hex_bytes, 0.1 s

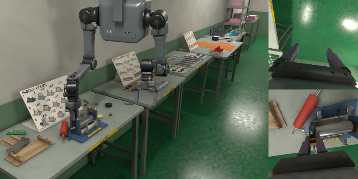R -370 774 1377, 0 100 0, 53 0 85, 23. L 76 580 1211, -2 94 -35, 94 -9 -32, 94. Base. Camera 908, 1 38 92, 100 -2 0

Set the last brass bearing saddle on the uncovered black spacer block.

80080181F800800800E42800800800800800800000800800800
